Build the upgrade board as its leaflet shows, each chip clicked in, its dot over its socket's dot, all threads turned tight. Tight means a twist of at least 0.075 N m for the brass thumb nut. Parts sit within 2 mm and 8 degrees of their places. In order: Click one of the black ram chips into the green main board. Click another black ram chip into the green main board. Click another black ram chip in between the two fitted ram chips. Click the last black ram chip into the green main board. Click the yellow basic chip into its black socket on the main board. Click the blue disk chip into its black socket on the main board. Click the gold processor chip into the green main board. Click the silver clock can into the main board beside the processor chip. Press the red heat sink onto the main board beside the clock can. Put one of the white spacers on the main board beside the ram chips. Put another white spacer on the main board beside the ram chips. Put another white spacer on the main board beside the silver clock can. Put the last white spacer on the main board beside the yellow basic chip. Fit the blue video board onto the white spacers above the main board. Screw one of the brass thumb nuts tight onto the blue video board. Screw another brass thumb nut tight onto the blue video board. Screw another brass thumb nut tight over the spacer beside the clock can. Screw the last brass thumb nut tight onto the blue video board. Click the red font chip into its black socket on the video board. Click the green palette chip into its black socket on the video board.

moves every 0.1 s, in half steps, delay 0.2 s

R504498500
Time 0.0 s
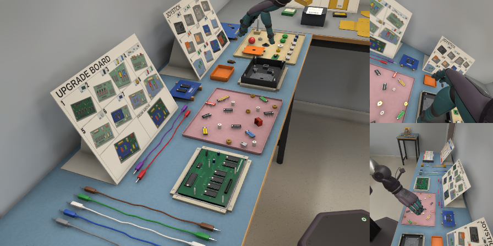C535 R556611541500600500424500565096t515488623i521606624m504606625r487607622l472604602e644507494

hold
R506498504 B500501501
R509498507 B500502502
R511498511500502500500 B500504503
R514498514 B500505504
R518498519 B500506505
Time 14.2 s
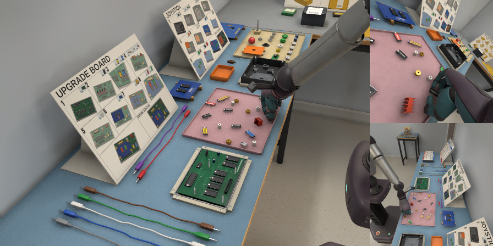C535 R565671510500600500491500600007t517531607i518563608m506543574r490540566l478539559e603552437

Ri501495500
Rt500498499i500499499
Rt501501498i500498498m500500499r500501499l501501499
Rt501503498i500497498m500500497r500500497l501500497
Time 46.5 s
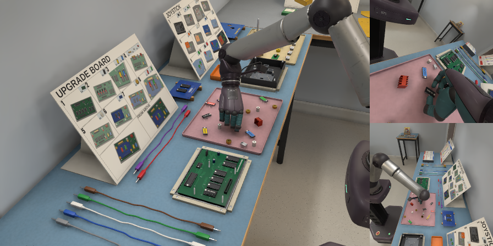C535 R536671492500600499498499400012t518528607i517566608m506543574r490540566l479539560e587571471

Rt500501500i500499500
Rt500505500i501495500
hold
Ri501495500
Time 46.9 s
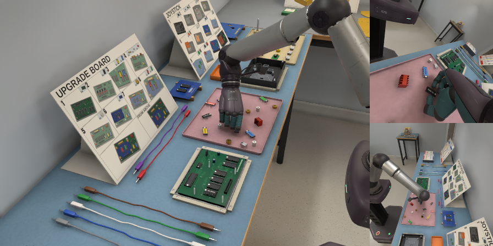C535 R536671492500600499498499400010t518529607i517565608m506543574r490540566l479539560e586571472

Ri500495500
Rt500501500i500495500
Rt500498499i500499499
Rt500501498i500498498m500500498r500500498l500500499
Rt501503497i501497497m500500497r500500497l501500497
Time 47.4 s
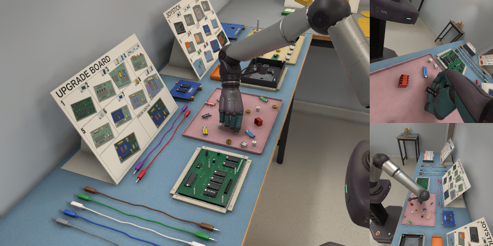C535 R536671492500600499498499400004t517532607i518560609m506543574r490540566l479539560e586571472

Rm500500497
Rt500504499i501495499m500500497r500500497
Rm500500497r500500497l501500497
Rm500500497
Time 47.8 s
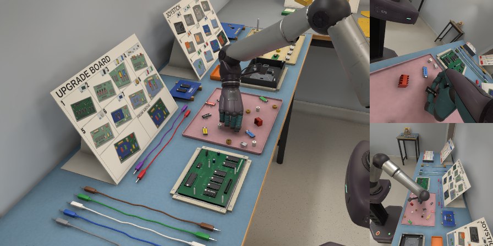C535 R536671492500600499498499400004t518533606i518560607m506543571r490540563l479539557e586571472

Ri501495497m500500497r500500497
Rm500500497r500500497l500500498
R502496500
R502488500m500500497r500501497l500501498
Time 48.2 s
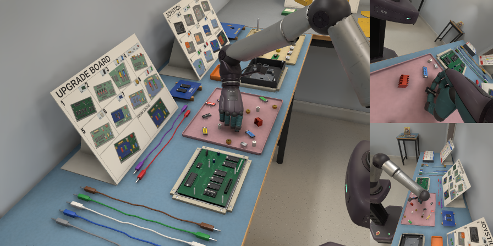C535 R536671492500600499498499400004t518533606i519559608m506543568r490540560l480539554e586571472

R502474496
R499456488500502500500
R494440474500504500500m500501498r499501499l500501499
R485434447500510500500
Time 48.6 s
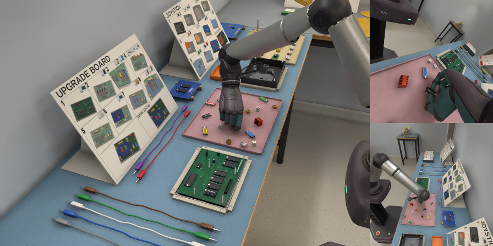C535 R536668492500600499498499400004t518533606i519559608m506543564r491541557l479540552e588569471

R475434419500514500500
R468444396500518500500r500502499l500501499
R465456382500520500500
R462470374500522500500
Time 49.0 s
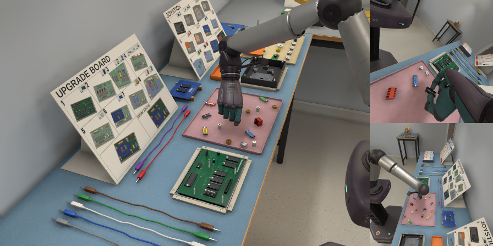C535 R533659484500600500493500400004t518533606i519559608m506544563r490542556l479541551e592563463

R460480370500524500500e516470437
R460490370500524500500
R460498370500524500500
R462508370500524500500
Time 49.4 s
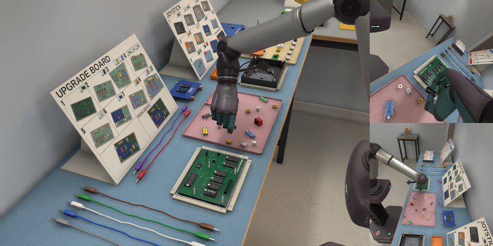C535 R526654461501600500479500402004t518533606i519559608m506544563r490543556l478542551e594558453

R462518372500524502500
R465530382500522502500
R470540398500518502500
R479548425498514502500
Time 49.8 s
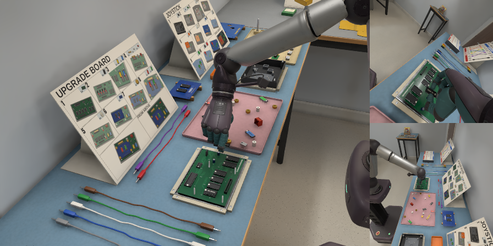C535 R519656440501600500466501406004t518533606i519559608m506544563r490543556l478542551e595556447

R487550453
R495542476
R500528492500502500500
R502514498
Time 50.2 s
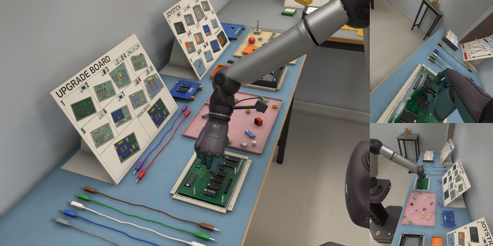C535 R516663431500600500461500408004t518533606i519559608m506544563r490543556l478542551e591558445

hold
hold
hold
hold
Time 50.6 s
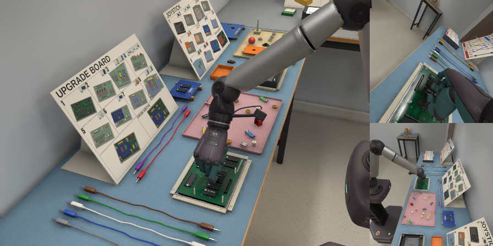C535 R516666430501600500460500408004t518533606i519559608m506544563r490543556l478542551e590558446

hold
hold
hold
R502498502
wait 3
R504500502500500502500
R504502502
R504504502
hold
R502504502
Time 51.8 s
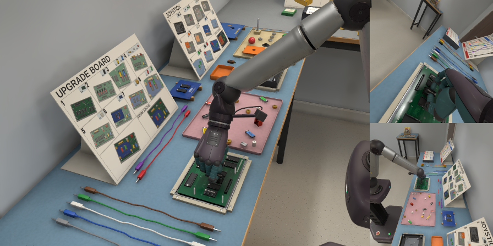C535 R516667430500600500460500408004t518533606i519559608m506544563r490543556l478542551e590558446

hold
R502504500
hold
R502502500
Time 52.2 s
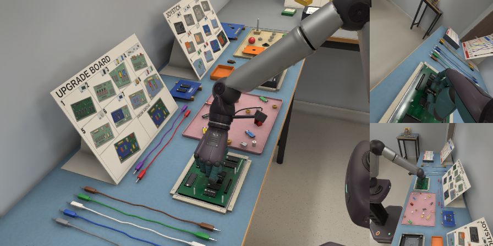C535 R516667430500600500460500408004t518533606i519559608m506544563r490543556l478542551e590559446

R502502502
R502502502
hold
hold
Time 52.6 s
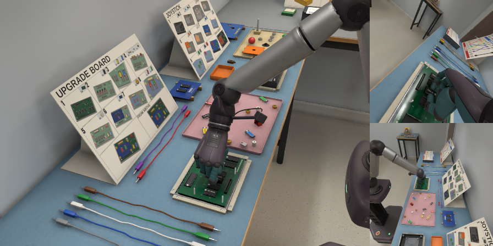C535 R516668430500600500460500408004t518533606i519559608m506544563r490543556l478542551e589559446

Rt500503499m500501500
Rt500501499i500498499
Rt500499500i500501500m500499500
Rt500497500i500502500m500499500
Rt500496500i500504500
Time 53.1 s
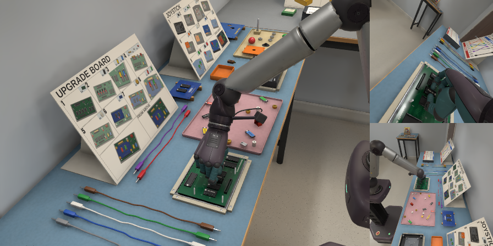C535 R516668430500600500460500408005t518533606i518560608m506545563r490543556l478542551e589559446

hold
Rt500499500m500500503r500499502l500499501
R504494500i499501500m500500506r500496504l500498505
R504488500r500499505l500499504
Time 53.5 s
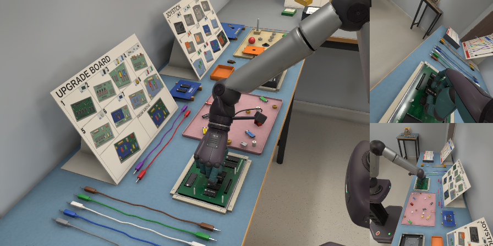C535 R516668430500600500460500408010t518529606i518564608m506544564r490543557l478541551e589559446

R502484500m500500506r500499503l501498504
R502484502m500500506r500501505l501499504
R502488502l501499504
R502492502m500500502l500501503
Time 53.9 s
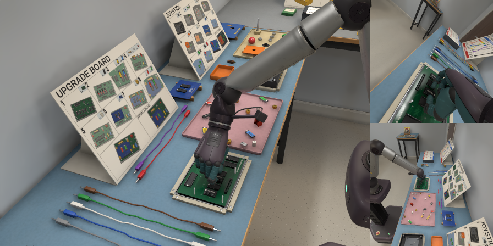C535 R516666430500600500460500408010t518529606i518564608m506544571r490541561l479539556e590558446

Rm500500501r500500502l500500502
Rm500500501
Rt499501500i500498499r500499502
Rt500505500i501495500
R504498502
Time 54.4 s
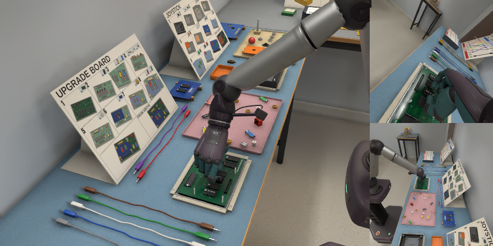C535 R516665430500600500460500408009t517530606i518564608m506544574r490541566l479539560e591558446

Rt500504500i500495500
Rt500502500i500495500
Ri501495500
Rt500497500i501495500
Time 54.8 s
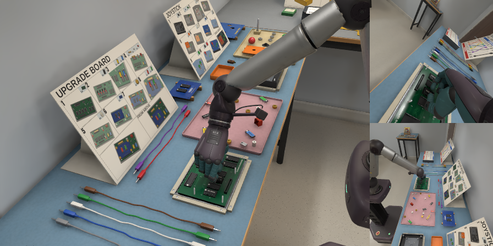C535 R516665430500600500460500408001t518534606i518557608m506544574r490540566l479539560e591558446

Ri501495499
Rt500501499i500498499r500500499
Rt500505498i500498498m500500498r500500498l500501498
Rt500504500i500498500m500500501r499500500l501500500
